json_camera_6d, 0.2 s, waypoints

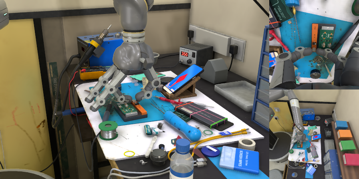R -3 32 879, 0 93 37, -93 13 -34, 10, tips 0 -18 158, 30 124 157, 0 16 160, -30 124 157. Base. Camera 381, -1 -93 -37
{"arm": {"position": [-0.003, 0.032, 0.879], "rotation": [0.362, 0.342, -0.867, -0.932, 0.132, -0.337], "gripper": 0.010, "thumb": [0.000, -0.018, 0.158], "index": [0.030, 0.124, 0.157], "middle": [0.000, 0.016, 0.160], "ring": [-0.030, 0.124, 0.157]}, "base": [0.000, 0.000, 0.000]}

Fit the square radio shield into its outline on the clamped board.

{"arm": {"position": [-0.003, 0.032, 0.879], "rotation": [0.362, 0.342, -0.867, -0.932, 0.132, -0.337], "gripper": 0.002, "thumb": [0.000, -0.013, 0.158], "index": [0.030, 0.125, 0.157], "middle": [0.000, 0.011, 0.160], "ring": [-0.030, 0.125, 0.157]}, "base": [0.000, 0.000, 0.000]}
